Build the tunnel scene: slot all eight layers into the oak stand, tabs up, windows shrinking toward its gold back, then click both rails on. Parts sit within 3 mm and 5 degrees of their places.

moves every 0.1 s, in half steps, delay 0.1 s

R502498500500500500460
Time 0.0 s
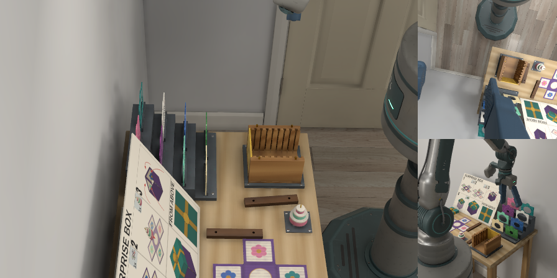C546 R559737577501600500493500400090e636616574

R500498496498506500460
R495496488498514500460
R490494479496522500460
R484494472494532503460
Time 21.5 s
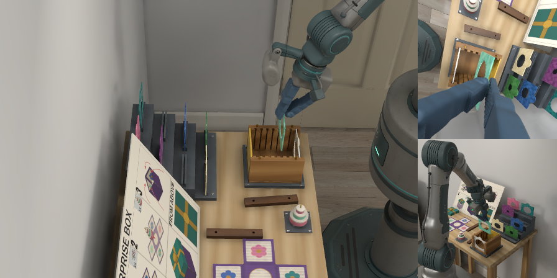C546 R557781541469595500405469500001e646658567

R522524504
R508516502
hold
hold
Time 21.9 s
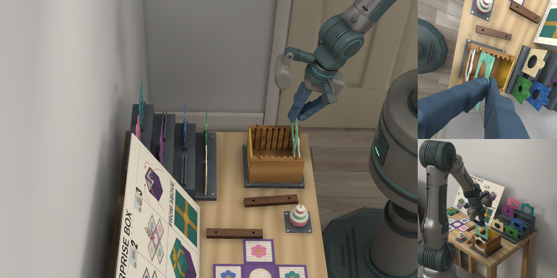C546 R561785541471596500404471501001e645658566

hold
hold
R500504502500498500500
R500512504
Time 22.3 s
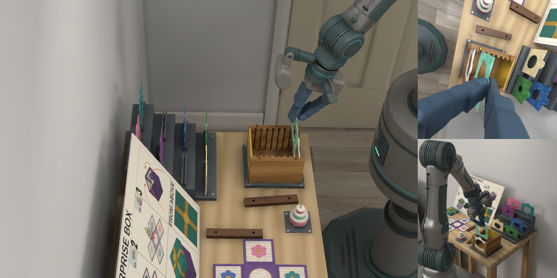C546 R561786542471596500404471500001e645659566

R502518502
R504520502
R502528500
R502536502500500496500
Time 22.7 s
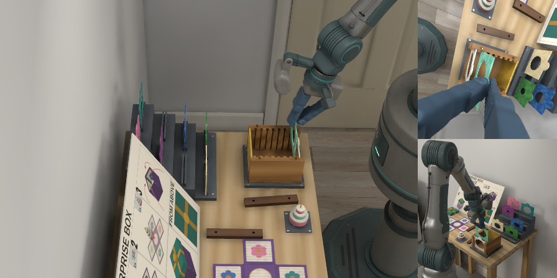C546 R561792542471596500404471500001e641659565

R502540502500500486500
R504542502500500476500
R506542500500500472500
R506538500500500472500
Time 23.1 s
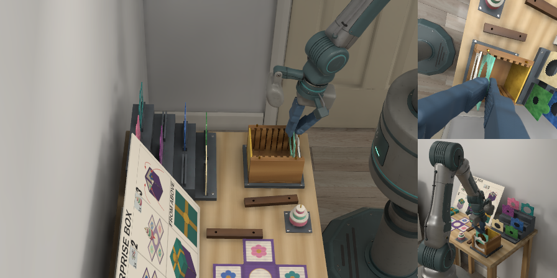C546 R562800542486599500401486500001e629663562

R504530500498500478500
R504520502498500486512
R502510502500500494500
hold
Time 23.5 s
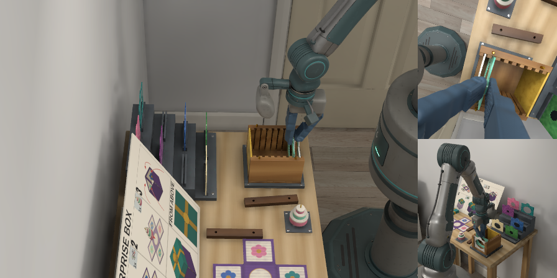C546 R562805542498600500400498500018e621667560

hold
hold
hold
hold
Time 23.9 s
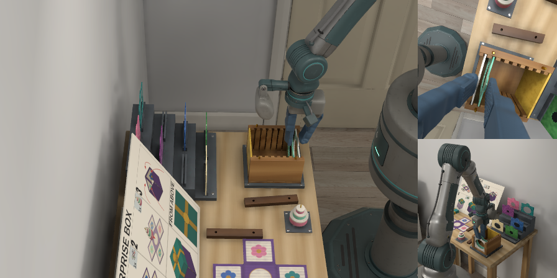C546 R562805542498600500400498500018e621667560

R498476502
R490454502
R468446506500500504500
R444452510500500506500
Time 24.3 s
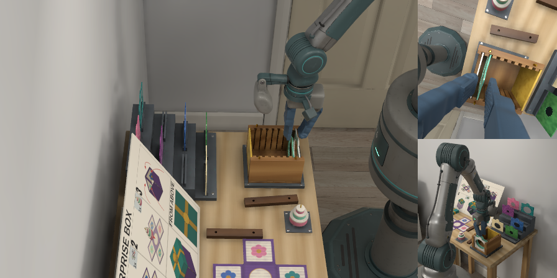C546 R559798542497600500400497500018e625665562

R420460514500500508500
R404466516500500510500
R398468518500500512500
R398468518500500514500
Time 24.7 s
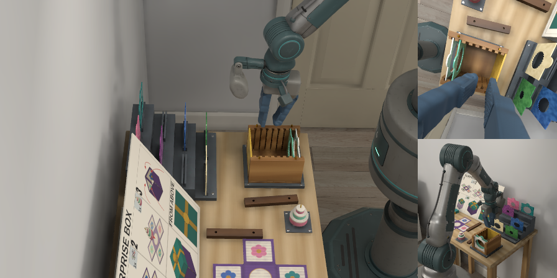C546 R539790545490600499400490500018e619668563

R400466518500500514500
R400466518500500514500
R398466518500500514500
R398468518502500514500
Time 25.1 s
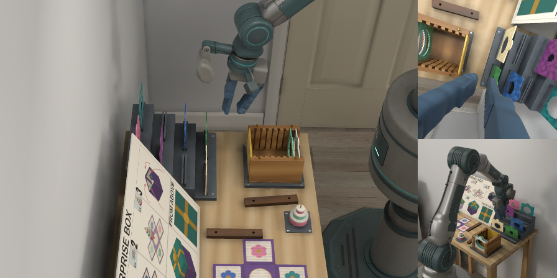C546 R516784549481598499402481500018e610672564

R398468518502500514500
R398466518500500514500
R398466518500500514500
R400466518500500514500
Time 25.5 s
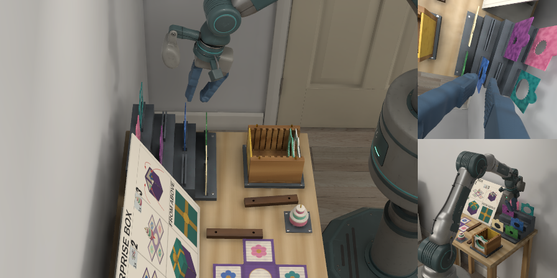C546 R491776553472596500404472499018e599680565

R400468518500500514500
R402470518500500514500
R416482514500500512500
R434496508500500510500
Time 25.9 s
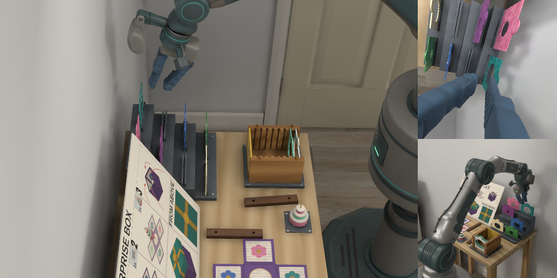C546 R471772556465594500406465499018e588691566

R454510504
R474518502
R490514502
hold
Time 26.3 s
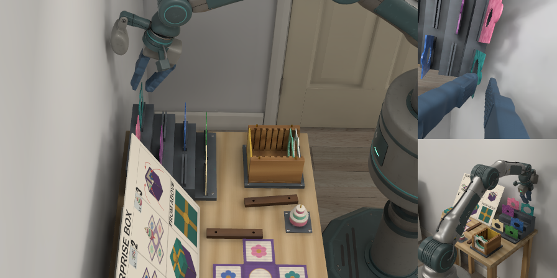C546 R465775556463593500407463499018e583697566

hold
hold
hold
R502512502
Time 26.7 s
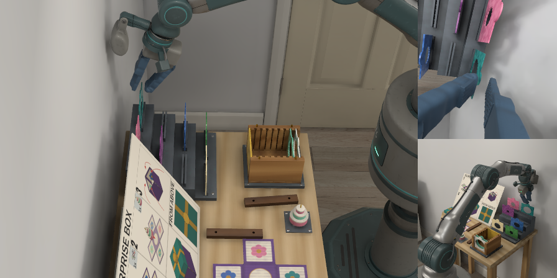C546 R465775556463593500407463499018e583697566

R502524502500502500500
R502528502
R502524500
R504520500
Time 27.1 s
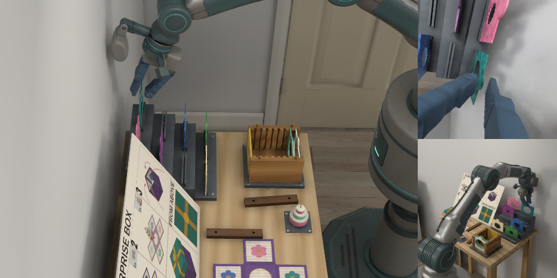C546 R465781556463593500407463500018e582698565

R504514502
hold
hold
R502498500
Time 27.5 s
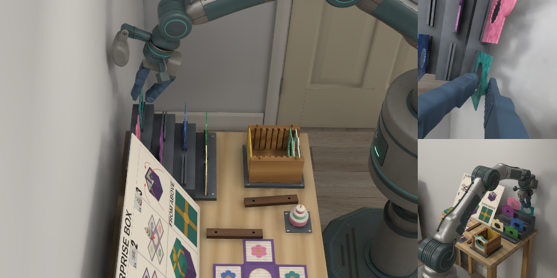C546 R465783556463593500407463500018e582699565

R502498500500500500482
hold
hold
hold
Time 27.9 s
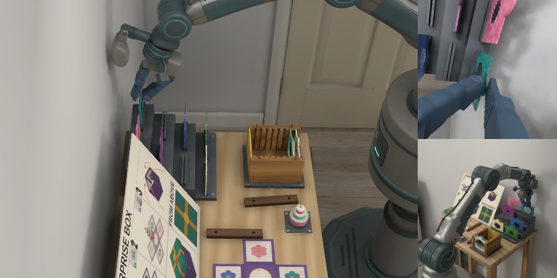C546 R465783556463593500407463500003e581699565

hold
hold
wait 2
R502476502
R502454502
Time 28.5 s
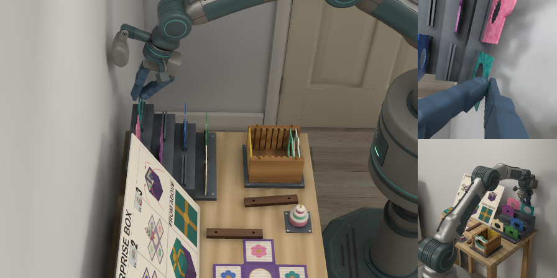C546 R465783556463593500407463500002e582699565

R504428502
R510416500
R530414496
R556428492
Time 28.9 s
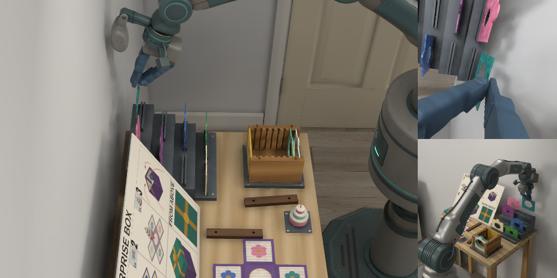C546 R466768556463593500407463500001e586693566

R582466490500500498500
R598500485
R604520484500500496500
R604522484
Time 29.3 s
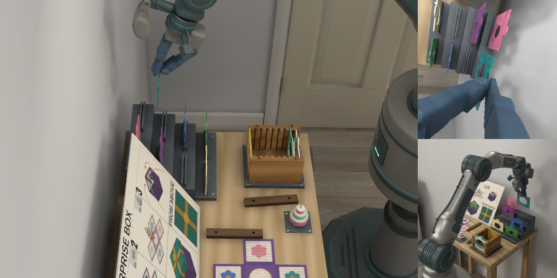C546 R484763553463593500407463500001e602678565

R604524486500500496500
R604524483500500496500
R604524484
R604522485498500496500
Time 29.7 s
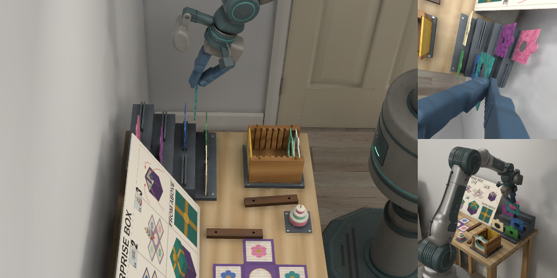C546 R509769549464593500407464500001e617668565

R604522485498500494500
R604522485
R604524483500500496500
R604524483500500496500
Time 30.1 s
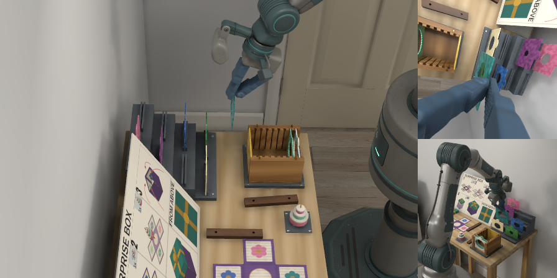C546 R529774546466594500406466501001e631662565

R604522483500500496500
R600522485500500496500
R586522487
R564524491
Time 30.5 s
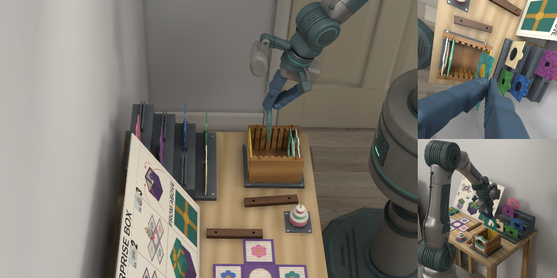C546 R551779543468595500405468501001e643659566

R538526496
R518528498
R506516498500500498500
R504504500
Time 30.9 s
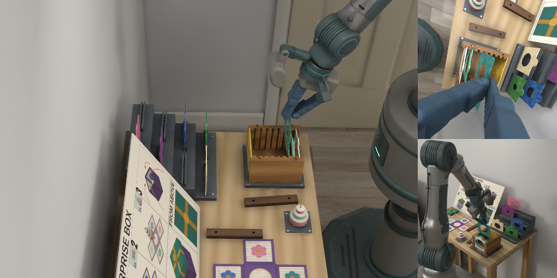C546 R557785541469595500405469501001e643659566

hold
hold
R502502502500498498500
R504508504
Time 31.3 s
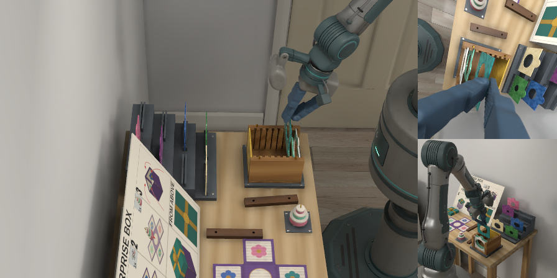C546 R558786541470595500405470500001e643659566

R504514504500500498500
R504520502
R502528500
R500536500500500498500
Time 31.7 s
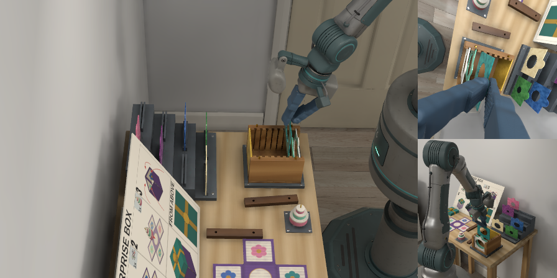C546 R558790542471596500404471500001e639660564

R502540502500500488500
R504542502500500476500
R506542500500500470500
R506538500500500472500
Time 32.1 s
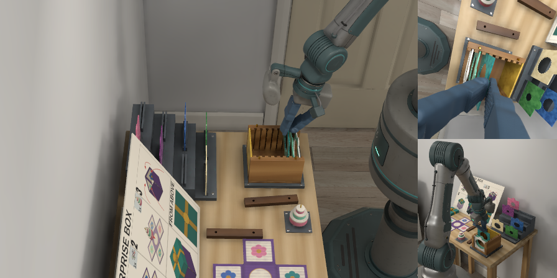C546 R558799542482598500402482500001e627664561

R506528500500500478500
R504518502500498486512
R504510502
R502504502498500498500
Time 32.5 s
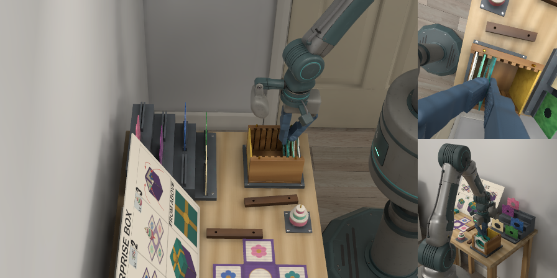C546 R559804542497600501400497499007e620668560

hold
R502496502500500500500
hold
hold
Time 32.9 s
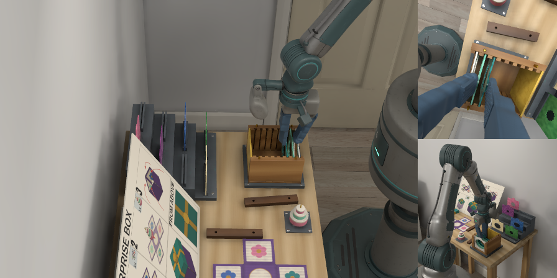C546 R559805542497600500400497499018e619668560

R498476500
R488454500
R466454492500500506500
R440468484500500510500
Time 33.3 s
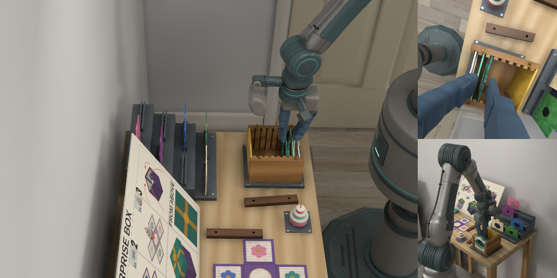C546 R557799541497600500400497499018e622666561

R416482476500500514500
R402490470500500516500
R398494468500502518500
R396494468500502520500
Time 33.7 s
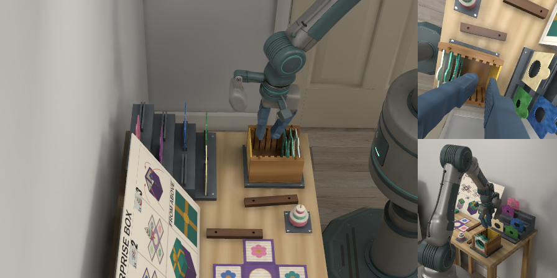C546 R538796535487599500401487499018e614671557

R398494468500500520500
R404496470498500520500
R418504476498500516500
R434512482500500512500
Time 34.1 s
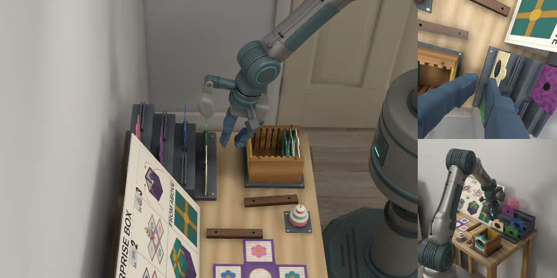C546 R516796528474597500403474500018e605678553

R456520490500500508500
R476522498
R490512502
hold
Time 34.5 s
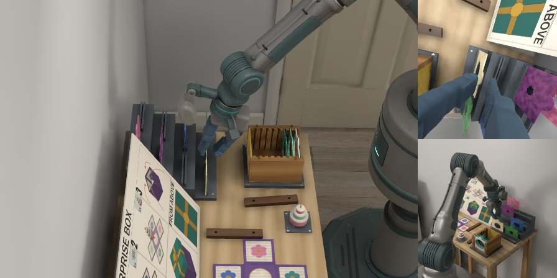C546 R507800526471596501404471500018e599683551

hold
hold
R502512502
R504524502
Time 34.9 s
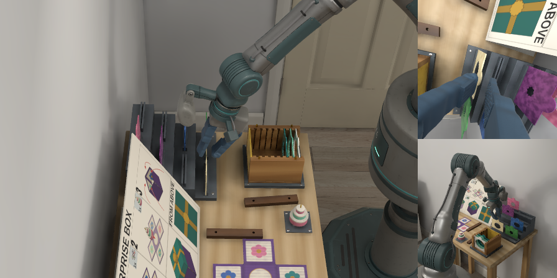C546 R507801526470595500405470500018e599683551

R504528502498500500500
R504522502
R504516502
R502512502
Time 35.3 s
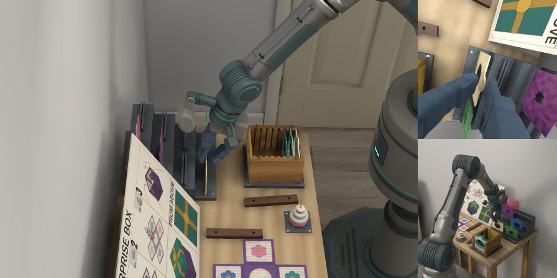C546 R507807527470595500405470500018e597685551

R502508502
hold
hold
R502496502500500500482
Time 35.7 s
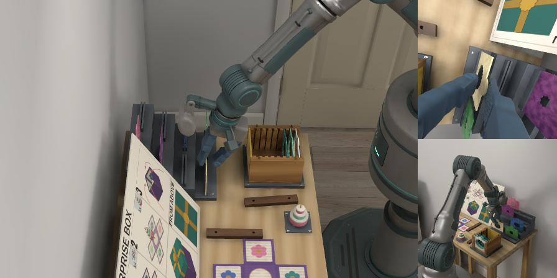C546 R507809527470595500405470500018e596686551

hold
hold
hold
hold
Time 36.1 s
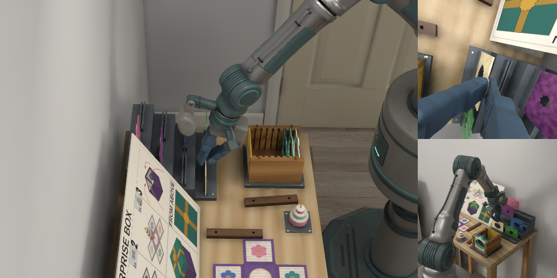C546 R507809527470595500405470500001e596686551

hold
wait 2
R502478500
R504456502
R506432502
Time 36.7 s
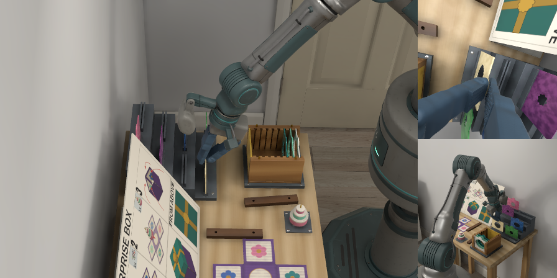C546 R507804526470595500405470500001e598684551

R510418504
R532416512
R558428520
R580450528
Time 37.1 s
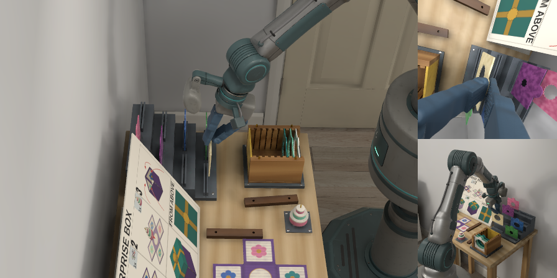C546 R514788529470595499405470500001e609674555

R594472530
R598484532
R598484534
R600484534
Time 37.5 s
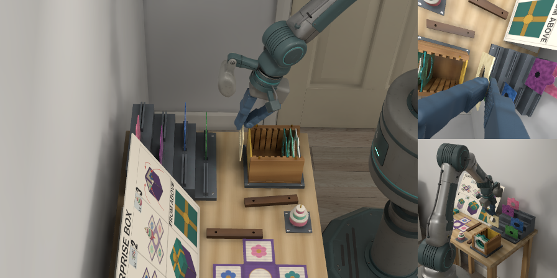C546 R537783536469595499405469500001e626665561

R598486532
R584492528502500496500
R566500522
R540514514
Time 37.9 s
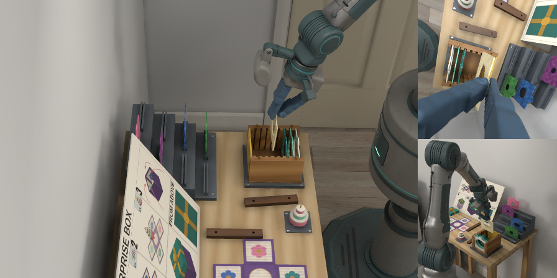C546 R552782541470596500404470500001e640660565

R518522506
R506516502
hold
hold
